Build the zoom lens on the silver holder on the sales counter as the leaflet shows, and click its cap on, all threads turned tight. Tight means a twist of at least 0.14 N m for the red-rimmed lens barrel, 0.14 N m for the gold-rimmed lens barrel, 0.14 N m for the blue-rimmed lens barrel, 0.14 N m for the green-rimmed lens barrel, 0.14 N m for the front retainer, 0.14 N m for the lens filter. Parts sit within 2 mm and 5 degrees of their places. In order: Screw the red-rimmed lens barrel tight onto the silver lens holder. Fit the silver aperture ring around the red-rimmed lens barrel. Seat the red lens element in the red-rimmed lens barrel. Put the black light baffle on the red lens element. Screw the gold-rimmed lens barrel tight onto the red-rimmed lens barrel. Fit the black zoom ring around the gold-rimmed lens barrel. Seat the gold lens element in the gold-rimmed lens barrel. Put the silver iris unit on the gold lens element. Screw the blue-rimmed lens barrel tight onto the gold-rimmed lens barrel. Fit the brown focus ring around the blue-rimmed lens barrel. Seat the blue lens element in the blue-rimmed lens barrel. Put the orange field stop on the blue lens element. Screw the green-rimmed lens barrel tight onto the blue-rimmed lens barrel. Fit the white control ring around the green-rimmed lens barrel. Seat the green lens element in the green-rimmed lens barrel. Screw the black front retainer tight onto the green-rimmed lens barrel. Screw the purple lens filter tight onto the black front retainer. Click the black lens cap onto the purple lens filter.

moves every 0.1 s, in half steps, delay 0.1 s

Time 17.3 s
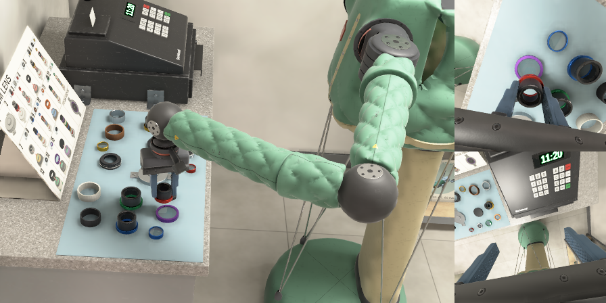C536 R490688740500600500504500600110e544657852 L487788592500600500403500475037e591720521

L472500608500494500500e397498538
L473508605500494500500e401500539
L478516585500494500500e416500537
L486520561500494500500
L493516536
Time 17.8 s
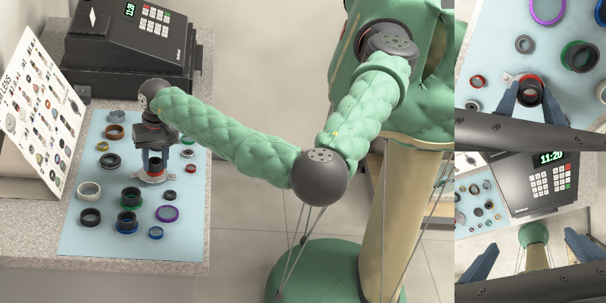C536 R489688740500600500504500600110e544656852 L480790618501600500405500470037e568718529

L500508515
L503502505
hold
hold
hold
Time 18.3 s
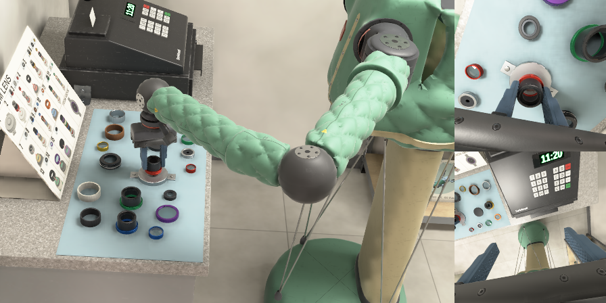C536 R490687739500600500504500600110e544656852 L479793622500600500405500468037e564719531

L502498501
L502502501
L502504501
L504504501
L504506501
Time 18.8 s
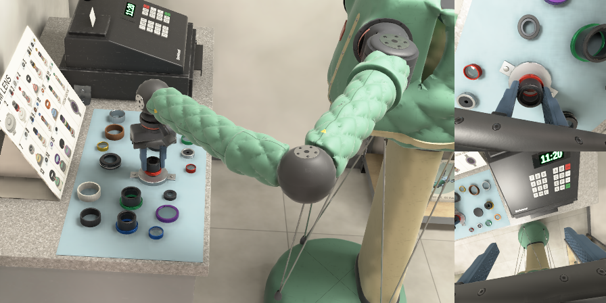C536 R490688740500600500504500600110e544656852 L478794622500600500405500469037e564719531

L502506501
L501504502
hold
hold
L502500501499544502500
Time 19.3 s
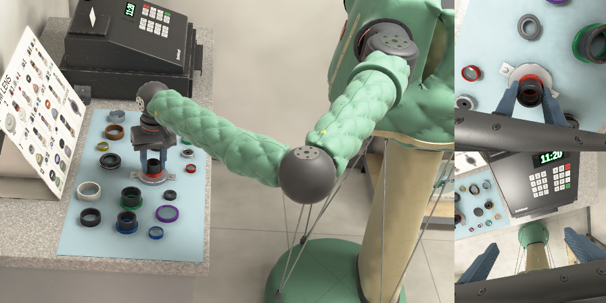C536 R490687740500600500504500600110e544656852 L479796622500600500405500469037e564720531

L502500501499590502500e491502503
L502500501500610500500
Re490504491 L501500502500612500500e488498507
L501500502500612500500
L501500502500612500500
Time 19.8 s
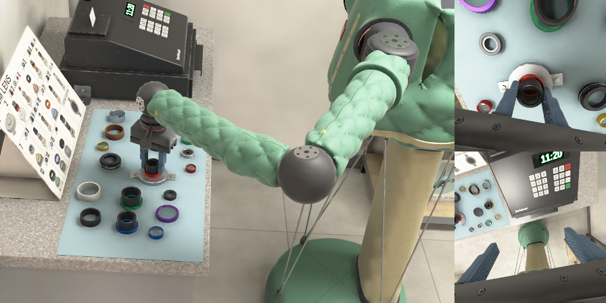C536 R490688740500600500504500600110e544656852 L478796622500600500412500547037e564720531

Re490508493 L501500502500612500500e488498507
L501500502500612500500
L501500502500612500500
L501500502500612500500e490500505
L501500502500610500500
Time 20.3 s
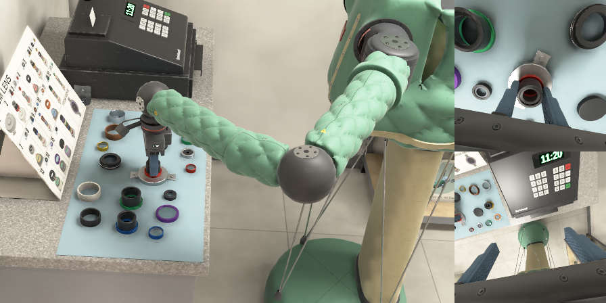C536 R490687740500600500504500600110e544657851 L478796622500600500493500600037e564719531

L501500502500612500500
L501500502500610500500e488500507
L501500502500612500500
L501500502500612500500
L502500501500612500500e489498507
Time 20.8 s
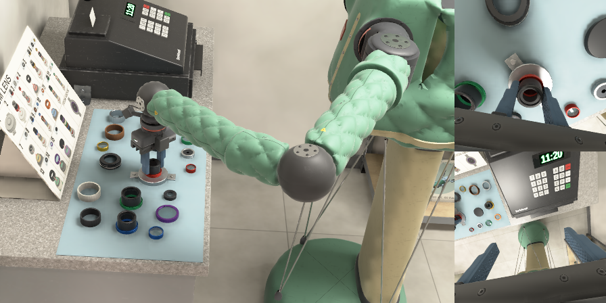C536 R490687739500600500504500600110e544656852 L478796623500600500581500559037e564719532

L502500501500612500500
L502500501500610500500
L502500501500610500500e488502507
L502500501500610500500
L502498501500612500500e490496505
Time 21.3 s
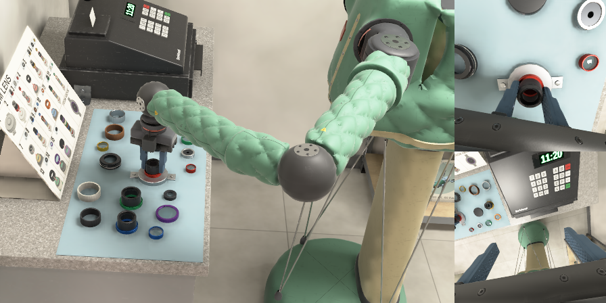C536 R490687740500600500504500600110e544657851 L479796623500600500593500464037e564719531

L502498501500612500500
L502498501500614500500
L502498501500612500500e488498507
L502498501499612502500
L502498501499610502500
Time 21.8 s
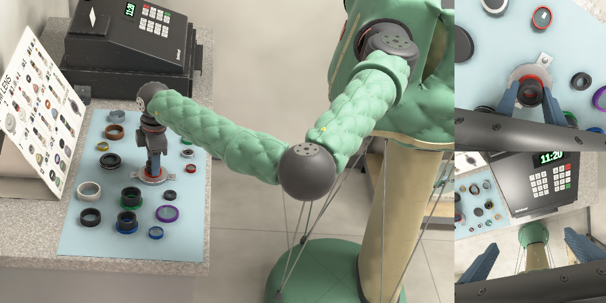C536 R490687739500600500504500600110e544656851 L479796623500600500518500402037e564718531

L502498501500612500500e490502505
L502498501500604500500
L502498501500566500500
hold
L502498501500504500500
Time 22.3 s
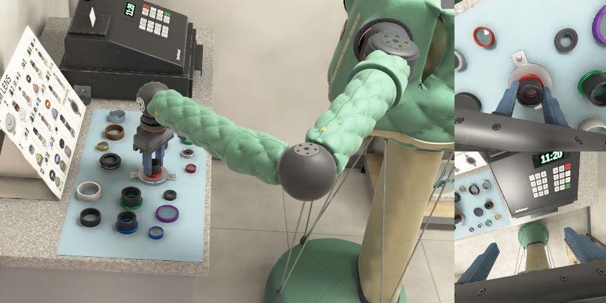C536 R490687740500600500504500600110e544656852 L479796622500600500442500418037e564718531

hold
hold
L502498501500500500510
L502498501500500500509
hold
hold
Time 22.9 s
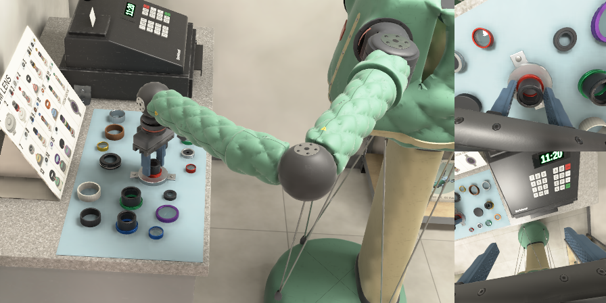C536 R490687740500600500504500600110e544656852 L479796622500600500442500419046e564718531

L503496503500492500500
L503496503500458500500e488498507
L503496503500420500500
L501496502500400500500
L501498502498396499500e485502508
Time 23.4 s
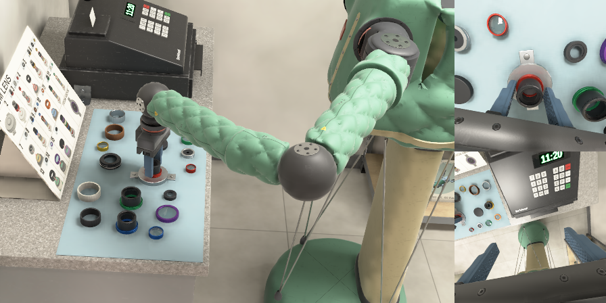C536 R490687740500600500504500600110e544656852 L479796622500600501477501403046e564718531

L501496502498396499500
L501494502499398502500
L504496501500396500500e493500504
L504496501500398500500
L501496502500398500500
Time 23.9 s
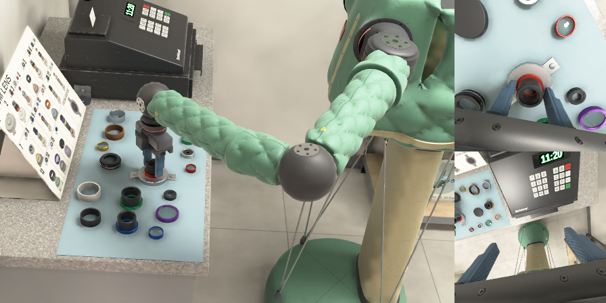C536 R490688740500600500504500600110e544656852 L479796622500600500565500424046e564718531

L501496502500396500500e488504507
L501496502500396500500
L501496502500398500500
L504498501500398500500e487502509
L504496501500396500500
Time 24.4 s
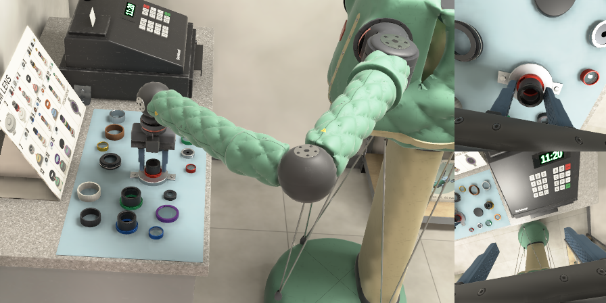C536 R490688740500600500504500600110e544656852 L478796622500600500600500509046e564719531

L501494502500396500500
L501496502500398500500e488504507
L501498502500396500500
L503496503500398500500e488502507
L504496501500398500500
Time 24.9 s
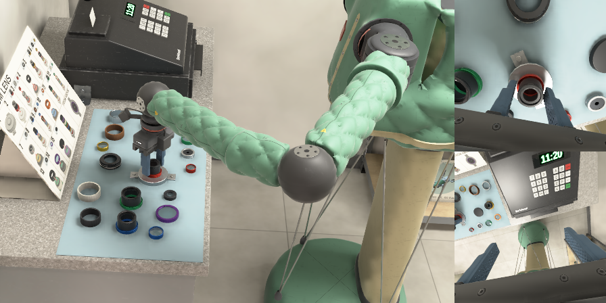C536 R490687740500600500504500600110e544656852 L478796622500600500551500586046e564719531

L502496501500406500500e490500505
L502498501500438500500
hold
hold
hold
